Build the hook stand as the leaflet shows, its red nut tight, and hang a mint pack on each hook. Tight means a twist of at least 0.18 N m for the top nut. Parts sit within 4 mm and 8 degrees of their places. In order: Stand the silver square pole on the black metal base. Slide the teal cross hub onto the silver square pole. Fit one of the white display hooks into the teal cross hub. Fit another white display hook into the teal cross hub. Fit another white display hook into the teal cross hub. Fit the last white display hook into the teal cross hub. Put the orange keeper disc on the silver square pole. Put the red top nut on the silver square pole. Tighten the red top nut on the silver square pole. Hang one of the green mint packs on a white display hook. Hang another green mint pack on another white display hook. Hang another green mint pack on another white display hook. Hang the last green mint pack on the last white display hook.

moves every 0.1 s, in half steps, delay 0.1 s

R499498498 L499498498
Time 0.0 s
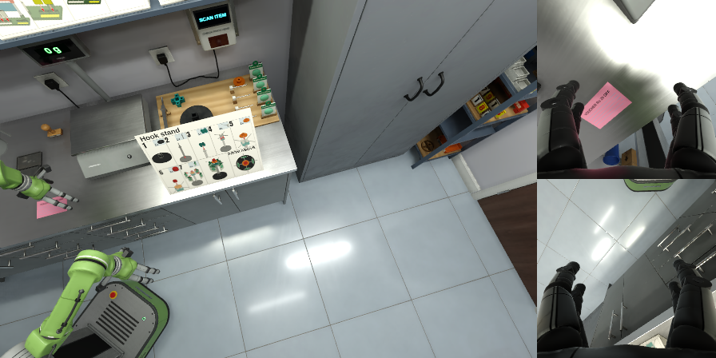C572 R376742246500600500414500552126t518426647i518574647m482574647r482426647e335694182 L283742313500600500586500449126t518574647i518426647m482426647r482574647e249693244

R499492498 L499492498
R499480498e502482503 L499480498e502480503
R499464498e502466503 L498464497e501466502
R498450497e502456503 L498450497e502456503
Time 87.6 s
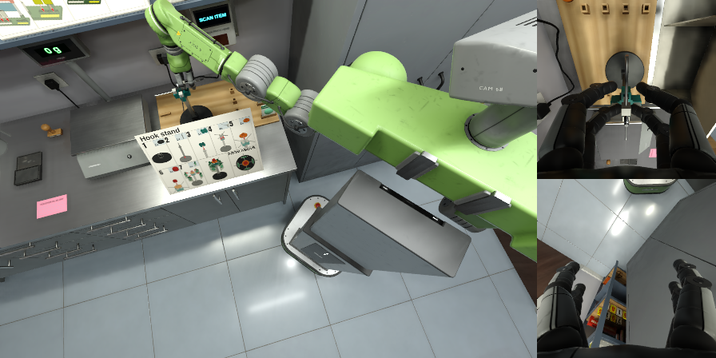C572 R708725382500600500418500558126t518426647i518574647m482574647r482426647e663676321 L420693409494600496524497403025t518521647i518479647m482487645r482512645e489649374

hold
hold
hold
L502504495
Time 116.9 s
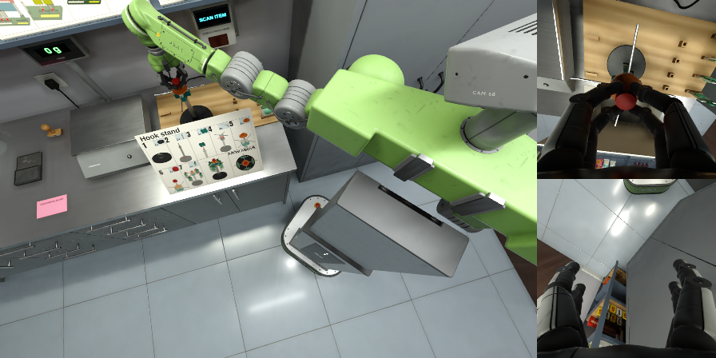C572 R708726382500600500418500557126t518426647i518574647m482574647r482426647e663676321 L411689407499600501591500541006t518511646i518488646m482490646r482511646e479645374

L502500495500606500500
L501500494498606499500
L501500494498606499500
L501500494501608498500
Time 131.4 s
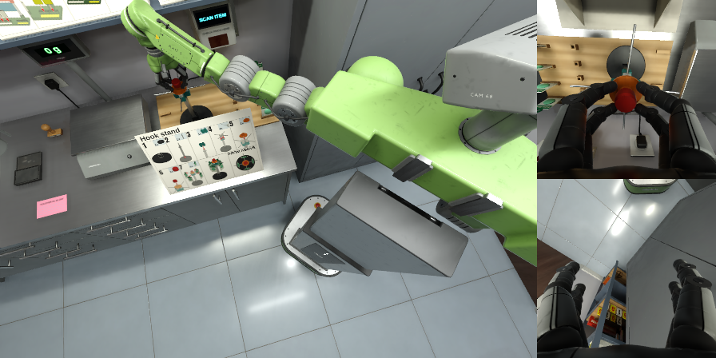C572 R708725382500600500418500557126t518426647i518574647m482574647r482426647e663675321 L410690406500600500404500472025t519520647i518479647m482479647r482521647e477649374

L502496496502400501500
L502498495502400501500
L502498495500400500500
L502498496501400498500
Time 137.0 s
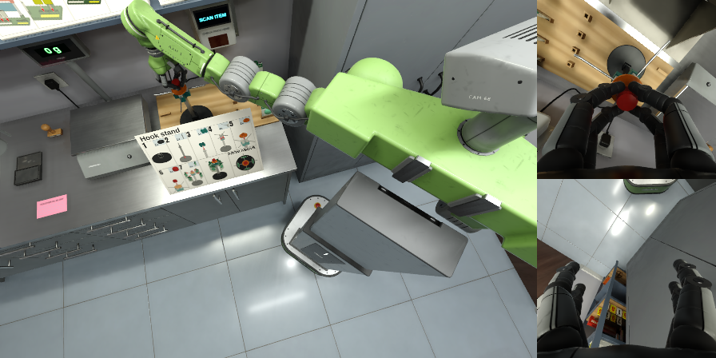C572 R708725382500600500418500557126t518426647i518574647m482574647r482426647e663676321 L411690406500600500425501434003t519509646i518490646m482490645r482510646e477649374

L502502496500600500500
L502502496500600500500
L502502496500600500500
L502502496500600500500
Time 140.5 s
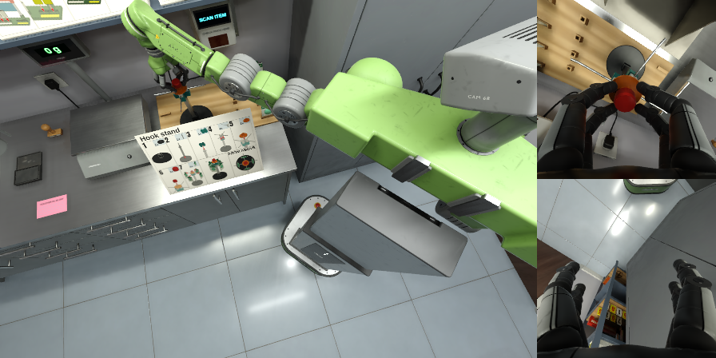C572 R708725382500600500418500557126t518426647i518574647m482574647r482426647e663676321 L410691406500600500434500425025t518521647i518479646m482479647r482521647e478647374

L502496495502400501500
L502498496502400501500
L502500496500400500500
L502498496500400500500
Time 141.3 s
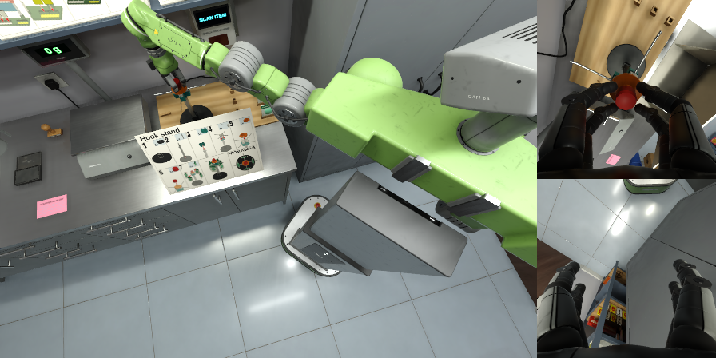C572 R708725382500600500418500557126t518426647i518574647m482574647r482426647e663676321 L410690406500600500572500431025t518521647i518479646m482479647r482521647e480635373

L502498496500400500500
L502500496500400500500
L502498496502400501500
L502498496501400503500
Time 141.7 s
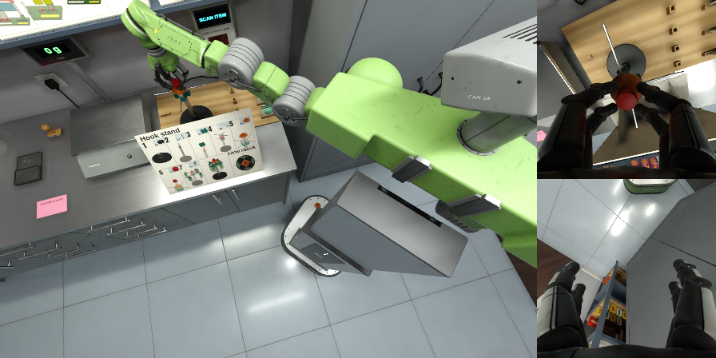C572 R708725382500600500418500557126t518426647i518574647m482574647r482426647e663676321 L411691406500600500600500500025t518521647i518479646m482479647r482521647e480633373

L502498496500400500500
L502496496500400500500
L502498496500400500500
L502500496500416500500
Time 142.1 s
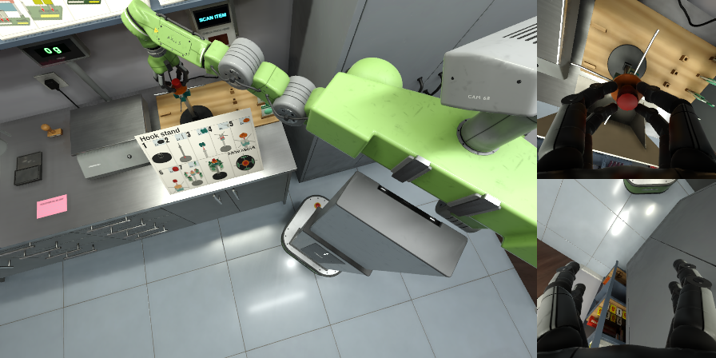C572 R708725382500600500418500557126t518426647i518574647m482574647r482426647e663676321 L410690406500600500572500569025t518521647i518479646m482479647r482521647e480633373

L502498496500436500500
L502498496500462500500
hold
hold
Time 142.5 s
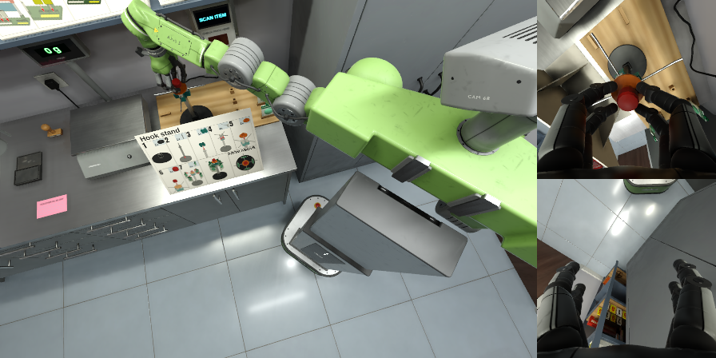C572 R708725382500600500418500557126t518426647i518574647m482574647r482426647e663676321 L410690406500600500532500595025t518521647i518479646m482479647r482521647e480633373

Lt500499500i500501500m500501500r500499500
Lt500495500i500505500m500505500r500495500e502512501
Lt500495500e502518501
Lt500495500i500505500m500505500r500495500
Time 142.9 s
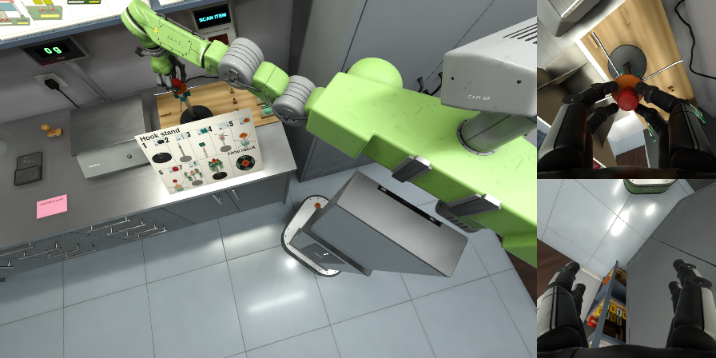C572 R708725382500600500418500557126t518426647i518574647m482574647r482426647e663676321 L410690406500600500530500595020t518518647i518482646m482481647r482519647e480634373

Lt500495500i500505500m500505500r500495500
Lt500498499i500502499m500503499r500497499
Lt500492497i500512496m500512496r500488496
Lt500488495i500517493m500518493r500482493
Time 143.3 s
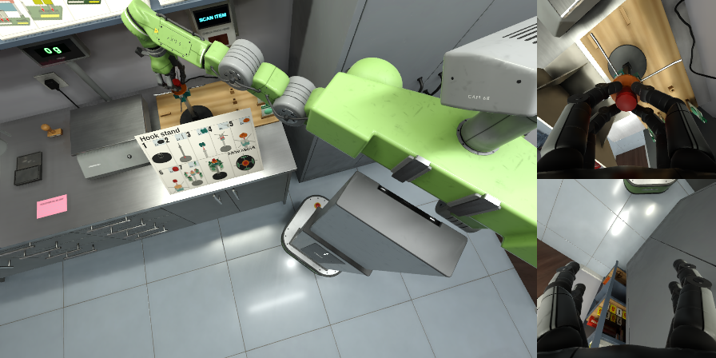C572 R708725382500600500418500557126t518426647i518574647m482574647r482426647e663676321 L410690406500600500531500595011t518514646i518487646m482486646r482514646e480635373

Li500515494m500516493r500484493
Li500512495m500514494r500487494e497510501
Lt500494498i500507497m500509496r500492496
Lt499498499i500504498m500507497r500493497e502512501
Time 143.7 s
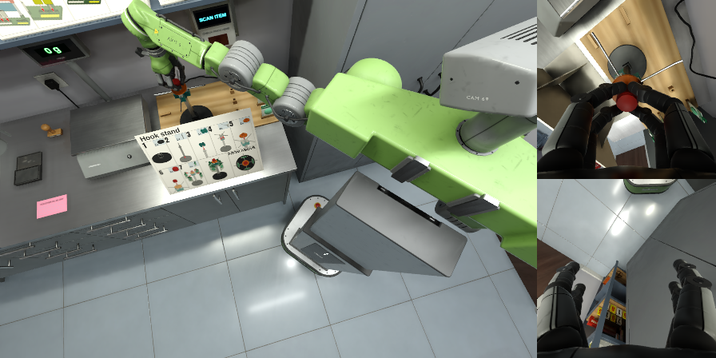C572 R708725382500600500418500557126t518426647i518574647m482574647r482426647e663676321 L410691406500600500530500595000t519508645i518492644m482489645r482510645e480636373

Lt499499500i500502499m500505498r500495498e500516500
L504498495500514500500t499500500i500501500m500504499r500496499
L502498495500538500500
L502498496500566500500t499500500i500501500m500503499r500496499
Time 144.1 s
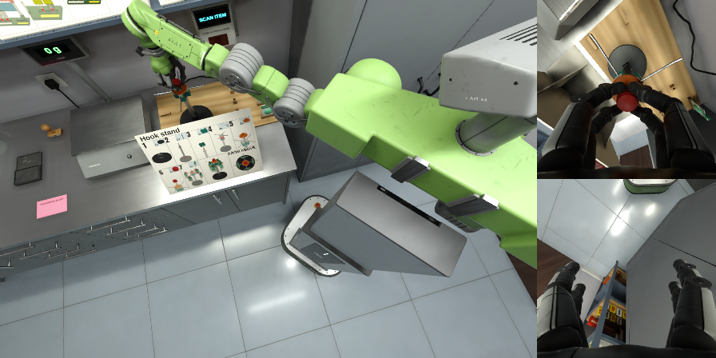C572 R708725382500600500418500557126t518426647i518574647m482574647r482426647e663676321 L411691406500600500538500592002t519509645i518491645m482489646r482512646e480638373

L502500496500590500500t499501500i500500499r500497499
L502500496502604501500
L502500495500606500500
L502502495500606500500t499499499i500502499m500504498r500495498
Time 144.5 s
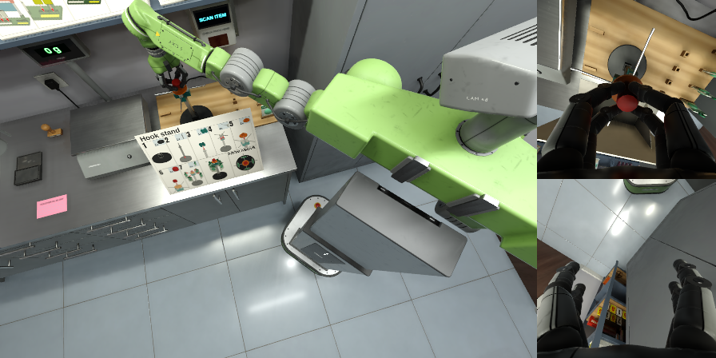C572 R708725382500600500418500557126t518426647i518574647m482574647r482426647e663676321 L410691406499600500583500555003t519510645i518491645m482489646r482512646e479642373

L502500496501606498500t499497499i500504499m500507497r500493497
L502500496501606498500t499497499i500506499m500508497r500491497
L502500496500606500500t499495498i500508497m500510496r500489496
L502500495500608500500t499496498i500507497r500490496
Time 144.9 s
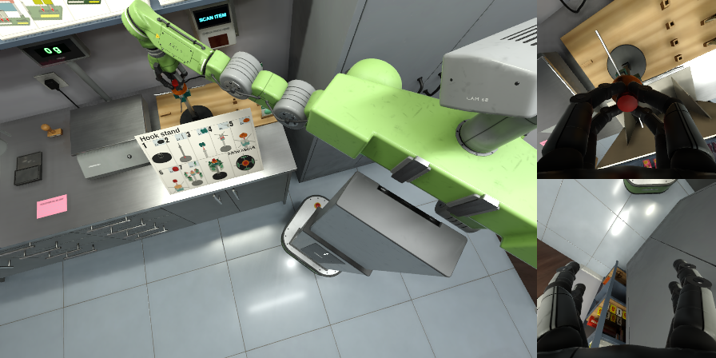C572 R708725382500600500418500557126t518426647i518574647m482574647r482426647e663676321 L411691406500600500595500468001t519509645i518491645m482489646r482511646e479645374

L502500496500606500500t499497499i500505498m500508497r500492497
L502500496500606500500t499498499i500504498m500507497r500493497
L502500496500606500500
L502500496500606500500i500503499m500506498r500494498
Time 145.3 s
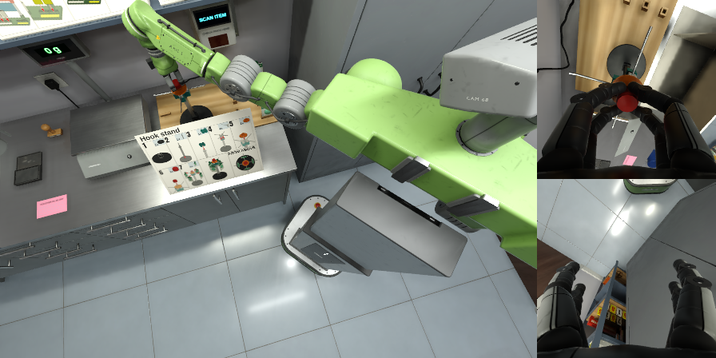C572 R708725382500600500418500557126t518426647i518574647m482574647r482426647e663676321 L411691406500600500543500410001t519509645i518491644m482489645r482511646e478648374

L502500496500608500500
L500500496498608499500i500504498m500507497r500493497
L500500496498606499500
L502500496500606500500t499500500i500502499m500504498r500495498
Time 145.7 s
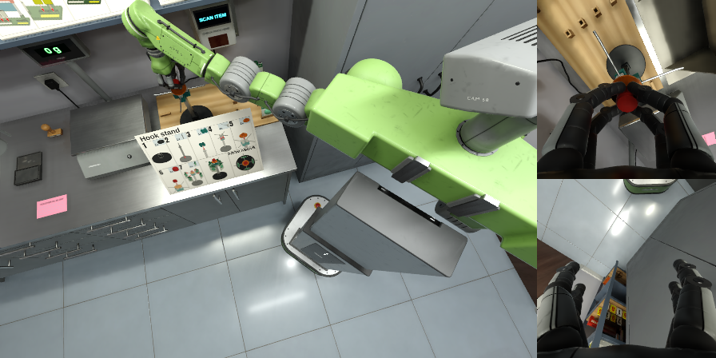C572 R708725382500600500418500557126t518426647i518574647m482574647r482426647e663676321 L411691406500600500473500404001t519508644i518491645m482489645r482512646e477650374

L502500495501608498500m500504499
L502500495501608498500t499500500i500505498m500505498r500492497
L502500496500606500500t499500500i500506498m500506498r500490497
L502498496499590502500i500507498
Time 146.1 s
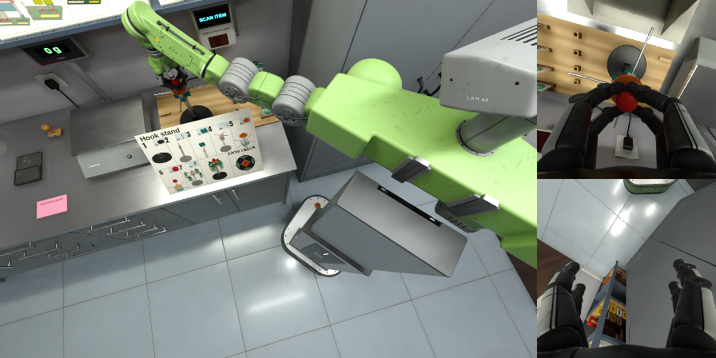C572 R708725382500600500418500557126t518426647i518574647m482574647r482426647e663676321 L411691406501600500408501462001t520506644i518490645m482494644r482511645e477651374

L502496495500570500500m500501500
L502496495500542500500t498503502i500505499m500498501r500495499
Lt498505502i500503499m500495502r500497499
L501496494500504500500t498506503i500502500m500493503r500498500
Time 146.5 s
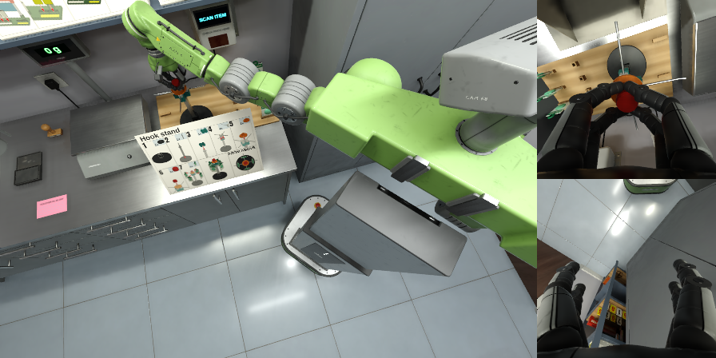C572 R708725382500600500418500558126t518426647i518574647m482574647r482426647e663676321 L411691406500600500400500504000t521503643i518489645m482498643r482510646e477652374

Lt498507503i500501500r500499500
Li500501500m500492503
Lt498507503i500501500r500499500
L502496495500516500500i500500501m500491503
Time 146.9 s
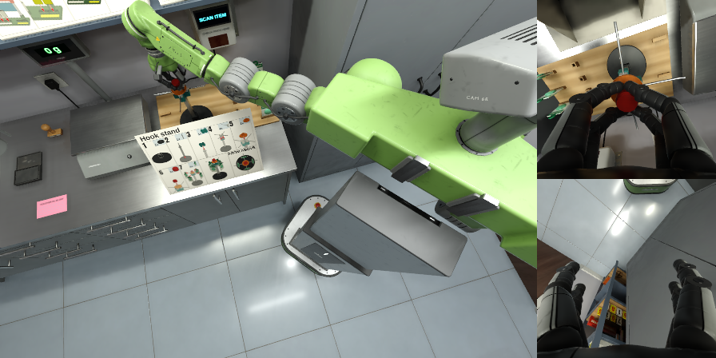C572 R708725382500600500418500558126t518426647i518574647m482574647r482426647e663676321 L411691406501600500400501504000t521504643i518489646m482497643r482511646e477651374

L502496495500536500500r500500499
L502498495500546500500t498507503r500500499
L502496495500546500500t498508503i500500499
L502496495500534500500
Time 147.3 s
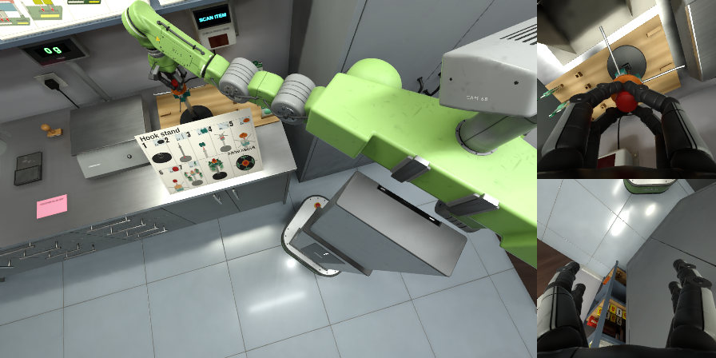C572 R708725382500600500418500557126t518426647i518574647m482574647r482426647e663676321 L411691406501600500404501528000t521503643i518487647m482498643r482512646e477651375

Lr500499500
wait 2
Lm500489504
Lt498511503i500499500m500487504r500502500
Lt498514503i500496500m500483504r500506500
Lt498516503i500494500m500481504r500508500
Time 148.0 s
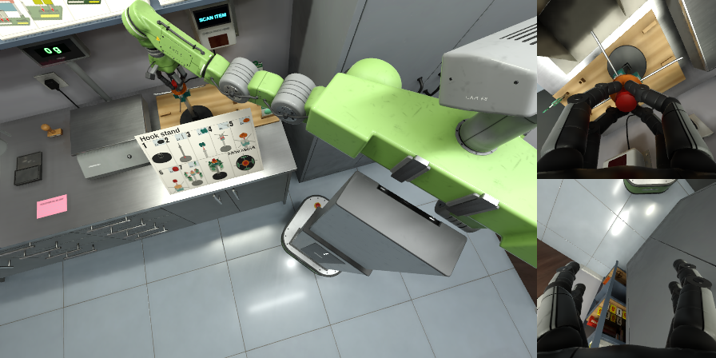C572 R708725382500600500418500558126t518426647i518574647m482574647r482426647e663676321 L411691407501600499407501538003t521505643i518485647m482498643r482513646e477651375

Lt497518504m500479505
Lt497518504m500476505
Lt499504501i500499500m500488502
Lt500499500m500498500
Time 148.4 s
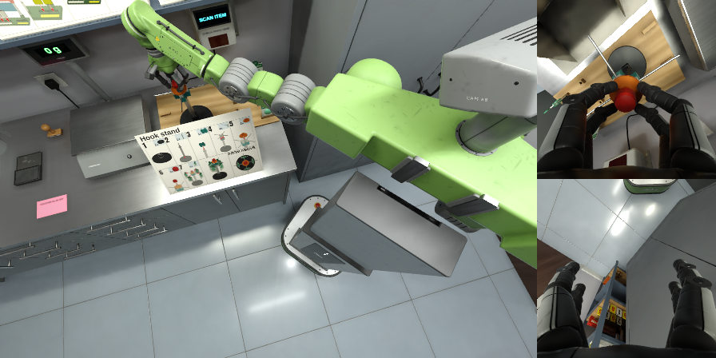C572 R708725382500600500418500557126t518426647i518574647m482574647r482426647e663676321 L410691406500600499408501538025t519522647i518480647m482480647r482520646e477651375

Lm500503500
hold
hold
L502498495
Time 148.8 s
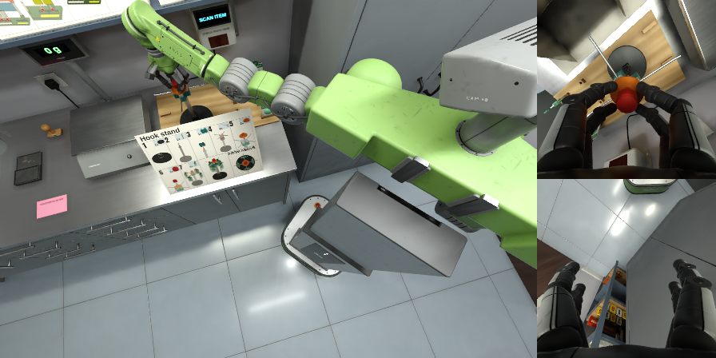C572 R708725382500600500418500557126t518426647i518574647m482574647r482426647e663676321 L410691406500600499408501539025t518521647i518480647m482479647r482521646e477651375

hold
hold
hold
L503478497
L506458496501502503500
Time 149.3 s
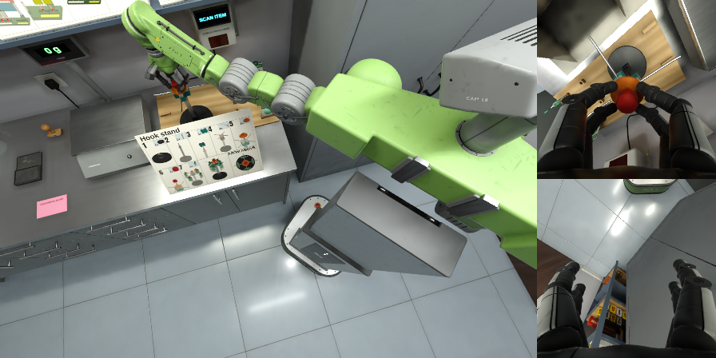C572 R708725382500600500418500557126t518426647i518574647m482574647r482426647e663676321 L411691406500600499408501538025t518521647i518480647m482479647r482521646e477651375

L519458498503502503500e512494499
L532472497505504504500
L539476496505504504500
L547480499505508502500
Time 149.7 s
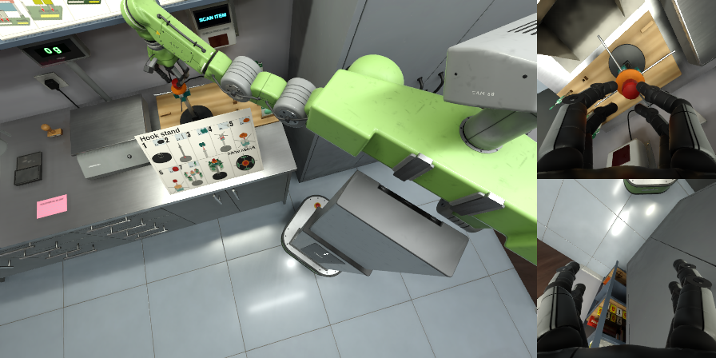C572 R708725382500600500418500558126t518426647i518574647m482574647r482426647e663675321 L414683407497600502408497540025t518521647i518480647m482479647r482521646e479650374

L559478505511518501500
L573488509515526500500
L578502516517532497500
L575518523514534493500
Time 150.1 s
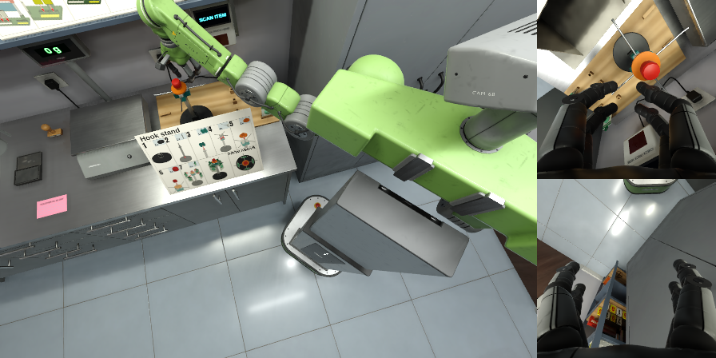C572 R708725382500600500418500558126t518426647i518574647m482574647r482426647e663675321 L426680408495599510414491550025t518521647i518480647m482479647r482521646e491652370

L566532528512534488500
L558542533511534485500
L550548534510534483500
L546552534511534481500
